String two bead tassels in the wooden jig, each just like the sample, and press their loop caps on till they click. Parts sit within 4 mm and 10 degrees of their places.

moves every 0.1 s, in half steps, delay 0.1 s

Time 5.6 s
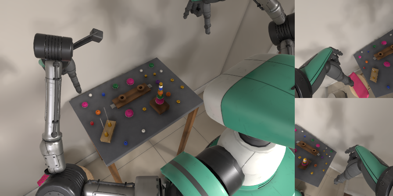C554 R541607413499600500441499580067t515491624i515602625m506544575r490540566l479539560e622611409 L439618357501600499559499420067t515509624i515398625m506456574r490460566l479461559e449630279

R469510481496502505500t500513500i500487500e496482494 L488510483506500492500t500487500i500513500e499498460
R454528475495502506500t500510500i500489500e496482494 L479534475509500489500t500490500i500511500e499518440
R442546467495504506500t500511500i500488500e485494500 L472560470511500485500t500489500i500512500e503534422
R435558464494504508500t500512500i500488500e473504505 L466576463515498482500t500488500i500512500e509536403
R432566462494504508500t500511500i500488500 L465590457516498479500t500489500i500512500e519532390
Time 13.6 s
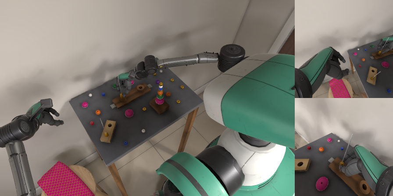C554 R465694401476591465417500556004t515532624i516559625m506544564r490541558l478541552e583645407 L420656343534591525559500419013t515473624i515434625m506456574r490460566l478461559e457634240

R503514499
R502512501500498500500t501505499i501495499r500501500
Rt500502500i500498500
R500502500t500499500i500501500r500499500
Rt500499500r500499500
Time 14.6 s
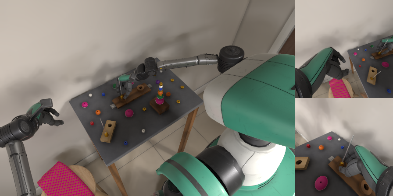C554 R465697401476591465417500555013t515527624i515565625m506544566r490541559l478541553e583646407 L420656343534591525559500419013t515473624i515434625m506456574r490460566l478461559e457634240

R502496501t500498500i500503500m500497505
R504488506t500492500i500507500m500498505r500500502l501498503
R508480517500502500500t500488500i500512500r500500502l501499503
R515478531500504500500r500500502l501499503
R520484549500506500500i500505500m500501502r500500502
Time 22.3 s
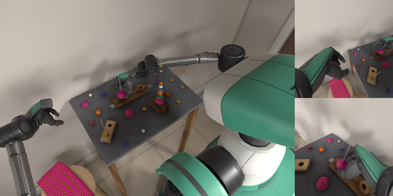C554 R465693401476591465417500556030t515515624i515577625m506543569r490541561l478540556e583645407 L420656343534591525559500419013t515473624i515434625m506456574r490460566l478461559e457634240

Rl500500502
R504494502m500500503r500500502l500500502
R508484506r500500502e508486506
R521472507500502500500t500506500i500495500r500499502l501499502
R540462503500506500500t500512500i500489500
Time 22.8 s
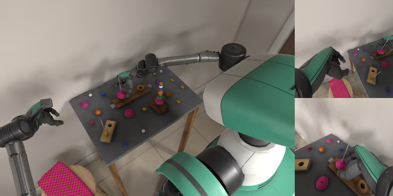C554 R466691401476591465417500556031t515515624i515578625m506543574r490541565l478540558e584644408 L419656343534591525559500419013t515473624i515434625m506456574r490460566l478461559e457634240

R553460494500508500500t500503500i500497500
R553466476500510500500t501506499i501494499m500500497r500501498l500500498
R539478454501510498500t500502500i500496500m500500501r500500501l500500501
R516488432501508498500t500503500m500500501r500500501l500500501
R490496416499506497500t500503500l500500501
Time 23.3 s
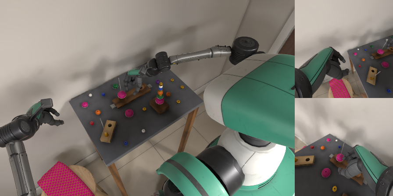C554 R478683396473591468422499563017t515524624i515568625m506543573r490540566l479539559e595639412 L420656343534591525559500419013t515473624i515434625m506456574r490460566l478461559e457635240

R467504404498506499500t500504499i500496499r500500499
R451508401500506500500t500501500i500499500r499500500
R442510401500506500500t500501500i500497500
R438510406500506500500t500503499i500495499m500500498r500500498l500500498
R439512413500506500500t500500501i500501500m500501500r501500500l501500500
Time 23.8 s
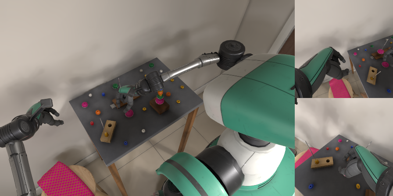C554 R468685371472591469426500567012t515527624i515565625m506543574r490540566l479539560e581640407 L420656343534591525559500419013t515473624i515434625m506456574r490460566l478461559e457635240

R445516422m500500501r500500501
R454518437499504502500l500500501
R466520454
R479520473
R489516486t500500499
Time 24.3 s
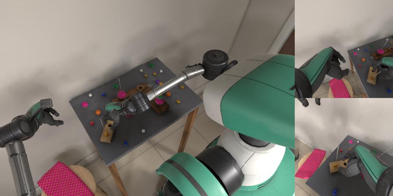C554 R456690354471591469428501569013t515527625i515567625m507543575r490540566l478539560e563643395 L419656343534591525559500419013t515473624i515434625m506456574r490460566l478461559e457635240

hold
hold
hold
hold
R497506497
R496514494
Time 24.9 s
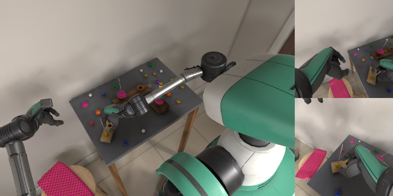C554 R455691353471591469428500569013t515527624i515567625m507543575r490540566l478539560e562644394 L420656343534591525559500419013t515473624i515434625m506456574r490460566l478461559e457635240

R493524490
R491528491
R491526491
R493520492t500502500i500498500e494520489
R496516494t500504500i500495500e496520489
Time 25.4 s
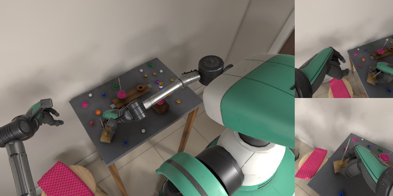C554 R453697351471591469428500569013t515527624i515567625m507543575r490540566l478539560e560646392 L419656343534591525559500419013t515473624i515434625m506456574r490460566l478461559e457635240

R497512497
Rt500503500i500495500
Rt500503500i501495500
Rt500503500i501495500
Rt500499500i500499500
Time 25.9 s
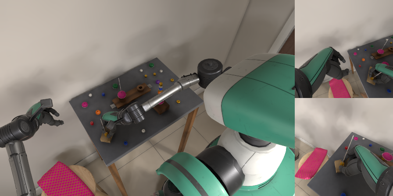C554 R452700350471590469428500569006t515531624i516560626m507543575r490540566l478539560e560649390 L419656343534591525559500419013t515473624i515434625m506456574r490460566l478461559e457634240

Rt500503499i500495498m500500499r500500499l501500499
Rt501507498i501493497m500500497r500500497l501500497
R500498500i501494498
R500488500m500500497r500500497l501500497
R500476500m500500497r500500497
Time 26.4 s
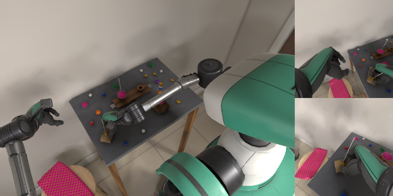C554 R452699350471590469428500569005t516532624i516559625m507543572r490540563l479539557e560649391 L419656343534591525559500419013t515473624i515434625m506456574r490460566l478461559e457634240

R504466502i501494498m500500497l500500498
R506462507m500500497r500500497l500500498
R515462525501502498500
R527466543503504499500m500500497r500501498l500501498
R542474563500506500500
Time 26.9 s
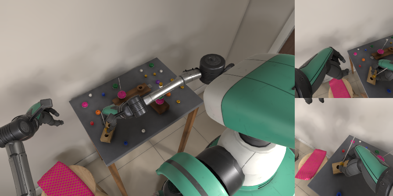C554 R455690355471591470429500570005t516532624i516558625m507544567r490540559l479540554e563644395 L419656343534591525559500419013t515473624i515434625m506456574r490460566l478461559e457634240

R549478580500506500500
R554482588501506498500m500501498r500501499l500501499
R556482589501506498500
R555484591501506498500
R553488590501506498500r500501499
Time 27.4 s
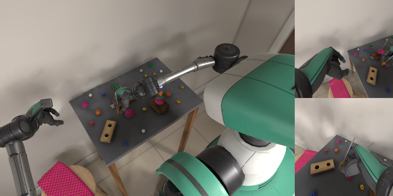C554 R468685378469591473433500574005t516532624i516558625m507545564r490541558l478541552e580641406 L420656343534591525559500419013t515473624i515434625m506456574r490460566l478461559e457634240

R552492592500506500500
R552494594498508499500
R549498595498508499500
R547504594500506500500
R546512587500506500500
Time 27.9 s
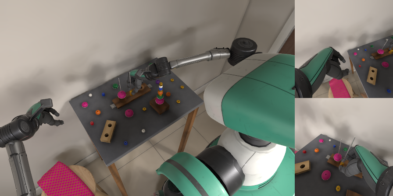C554 R480684402468591474438500578005t516532624i516558625m507545564r490542557l478541552e597640412 L420656343534591525559500419013t515473624i515434625m506456574r490460566l478461559e457634240

R542516576500506500500
R533522557499506502500
R525526542
R513526524500502500500
R506520511
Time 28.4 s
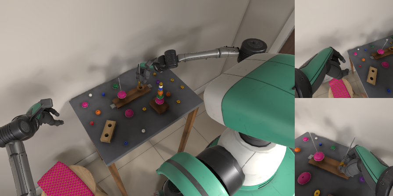C554 R487689416466591475441500580005t516532624i516558625m507545564r490542557l478541552e605642413 L420656343534591525559500419013t515473624i515434625m506456574r490460566l478461559e457634240

hold
hold
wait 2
R499502497
R499506497
R499510497
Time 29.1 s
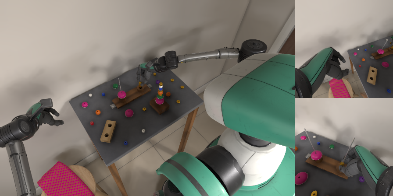C554 R488691417466591475441500581005t516532624i516558625m507545564r490542557l478541552e605643413 L420656343534591525559500419013t515473624i515434625m506456574r490460566l478461559e457634240

R500510500
R500510500
R500510500
R501512498
R503514499
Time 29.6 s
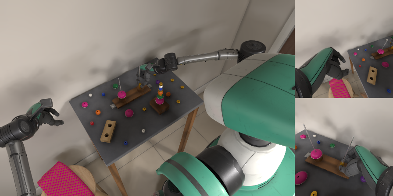C554 R487694417466591475441500581005t516532624i516558625m507545564r490542557l478541552e605644412 L420656343534591525559500419013t515473624i515434625m506456574r490460566l478461559e457634240

R502516501
R499512502t500505499i500496499
R500508500t500502500i500499500
Rt500499500i500501500
hold
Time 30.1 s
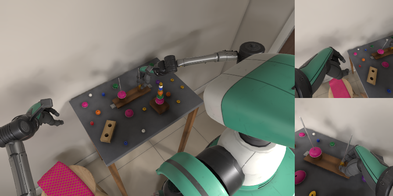C554 R487697417466591475441500581006t516531624i516559625m507545564r490542557l478541552e605646412 L420656343534591525559500419013t515473624i515434625m506456574r490460566l478461559e457634240

Rt500498500i500502500
Rt500497500i500502500
Rt500497500i499503500
Rt500498500i499504500m500500502r500499502l500499502
Ri500504500r500499504l501498503
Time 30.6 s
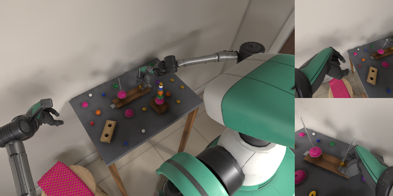C554 R487697417466591475441500581011t515527624i515562625m507545564r490542557l478541552e605646412 L420656343534591525559500419013t515473624i515434625m506456574r490460566l478461559e457634240

R503496499t500498500i500505500m500497505l501498503
R506486501500502500500t500492500i500510500m500498505l501498503
R515472500500504500500t500488500i500513500m499500503r500500502l500500502
R530458496501508498500m499501505r500500502l500500502
R540448485502514496500i500505500r500500502l500500502
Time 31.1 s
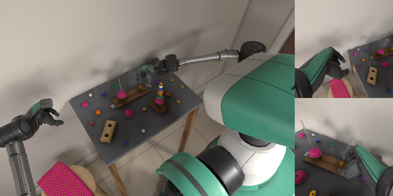C554 R490694417466591476443500582026t515518624i515576625m506543570r490541562l479539557e608644413 L419656343534591525559500419013t515473624i515434625m506456574r490460566l478461559e457634240

R540440470502520495500r500500502
R532440455503522493500r500500502l500500502
R512444444503522493500r500500502
R490450440503522493500
R465460438502522495500r500499501
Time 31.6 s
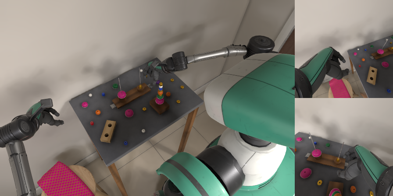C554 R497681409466593484456500590031t515515624i515579625m506543574r490541565l478538559e609639413 L420656343534591525559500419013t515473624i515434625m506456574r490460566l478461559e457634240

R450474440502522496500
R444496444501520498500
R447518447500520500500
R455544449498520504500
R464562448499518506500
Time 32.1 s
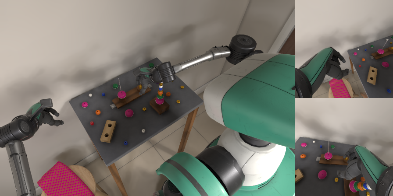C554 R485678393465593491476500597031t515515624i515579625m506543574r490540566l478539560e585638409 L419656343534591525559500419013t515473624i515434625m506456574r490460566l478461559e457634240

R476572452500516509500
R482568457500514509500
R486560467499510506500
R488548477498506504500
R492534488
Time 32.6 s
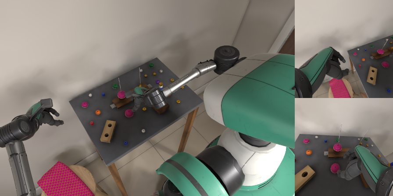C554 R479695382459591495488500599031t515515624i515579625m506543574r490540566l478539560e575646403 L420656343534591525559500419013t515473624i515434625m506456574r490460566l478461559e457634240

R494522495499502502500
R496510498
hold
hold
R497508501
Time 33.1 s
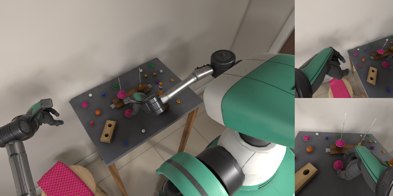C554 R478699381458591495489500599031t515515624i515579625m506543574r490540566l478539560e574648402 L420656343534591525559500419013t515473624i515434625m506456574r490460566l478461559e457634240

R493516501
R489524499
R487524499t500503500i500497500
R489520499t500505500i500495500
R493514501
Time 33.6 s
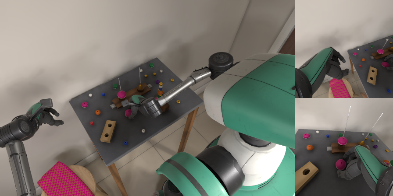C554 R476704381458591495489500599028t515517624i515576625m506543574r490540566l478539560e572650400 L419656343534591525559500419013t515473624i515434625m506456574r490460566l478461559e457634240

Rt500504500i500495500
Rt500504500i500495500
hold
Rt500504500i500495500
Rt499500500i500499500
Rt500504499i500495499m500500498r500501498l501501499
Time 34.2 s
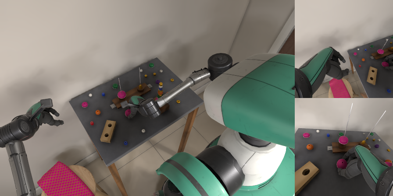C554 R475705381458591495489500599020t515522624i515571626m506543574r490540566l478539560e572651400 L420656343534591525559500419013t515473624i515434625m506456574r490460566l478461559e457634240

R501498498t500505499m500500497r500500497l501500497
R500490500t500506499i500494499m500500497r500500497l501500497
R501478503502498501500m500500497r500500497
R507460510500494500500m500500497r500500497l500501498
R511442518500490500500t501506499m500500497
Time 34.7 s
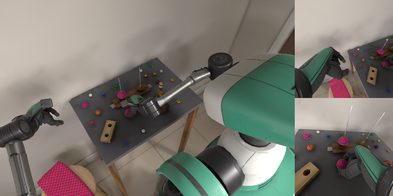C554 R475703381458591495489500599020t515522624i515570625m506543571r490540563l479539557e572650401 L419656343534591525559500419013t515473624i515434625m506456574r490460566l478461559e457634240

R518426532500486500500m500500497r500501498l500501498
R522418543500480500500
R527412552500476500500
R528412555498474499500
R527412556498472499500
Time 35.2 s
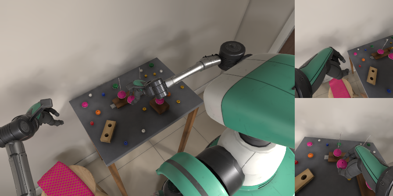C554 R480685390459591490475499597019t515522624i515570625m506543567r491541560l479540554e584640408 L420656343534591525559500419013t515473624i515434625m506456574r490460566l478461559e457634240

R525414560500472500500
R523420565500472500500
R520430566500474500500
R516444562500476500500
R512456556500480500500
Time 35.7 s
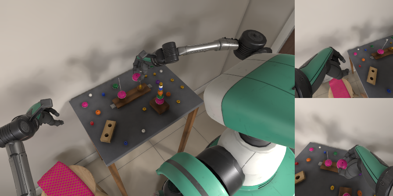C554 R486662407464591479450500587019t515522624i515570625m506543567r491541560l479540554e601631413 L420656343534591525559500419013t515473624i515434625m506456574r490460566l478461559e457634240

R510476546500484500500
R508492535499490502500
R504508520499494502500
R502512510
R501510503
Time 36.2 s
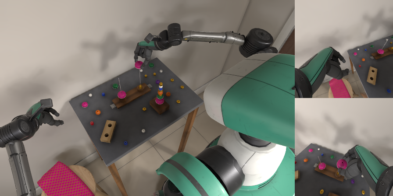C554 R488659417465591475441500581019t515522624i515570625m506543567r491541560l479540554e604631413 L420656343534591525559500419013t515473624i515434625m506456574r490460566l478461559e457634240

hold
hold
hold
R501502498
R501506498
R501508498
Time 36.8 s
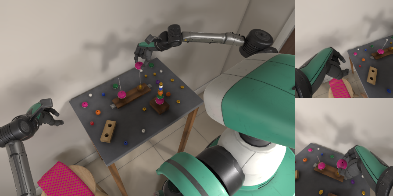C554 R488660417465590475441500581019t515522624i515570625m506543567r491541560l479540554e605632413 L420656343534591525559500419013t515473624i515434625m506456574r490460566l478461559e457634240

R500508500
R500510500t499505499i501494499m500501500r499501499
R500512500
R501516498
R503524499
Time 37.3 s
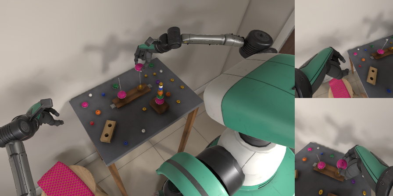C554 R488663417465591475441499581020t514522624i515570625m506544566r490542559l479540554e605633413 L420656343534591525559500419013t515473624i515434625m506456574r490460566l478461559e457634240

R502540501
R500552500
R501566498
R501574498t501506500
R501572498
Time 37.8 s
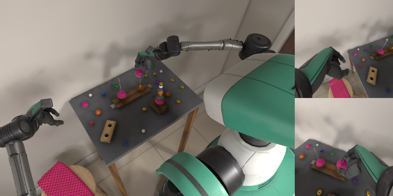C554 R488676417465591475441500581020t514522624i515570625m506544566r490542559l479540554e606639413 L420656343534591525559500419013t515473624i515434625m506456574r490460566l478461559e457634240

R500566500501500498500
R500554500
R500544500500500500500
R503532499
R502522501t501504499i500496499
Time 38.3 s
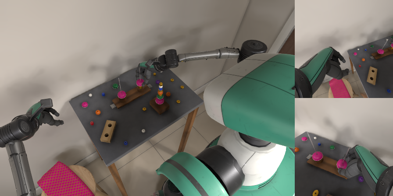C554 R488690416466591475441500581020t514522625i515570625m506544566r490542559l479540554e605644413 L419656343534591525559500419013t515473624i515434625m506456574r490460566l478461559e457634240

R500510500t500501500i500499500
Rt500499500i500501500
Rt500499500i500501500
Rt500498500i500502500
Rt500497500i500502500
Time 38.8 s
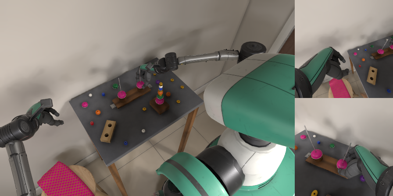C554 R488693416466591475441500581022t515521625i515571626m506544567r490542559l479540554e605646412 L420656343534591525559500419013t515473624i515434625m506456574r490460566l478461559e457634240

Rt500495500i500505500m500500501r500500501l500500501
Rt500494500i500506500m500499504r500500502l500499502
Ri500505500m500499505l501498503
R500500500t500498500m500500505r500500502l501499503
Rm500500504r500500502
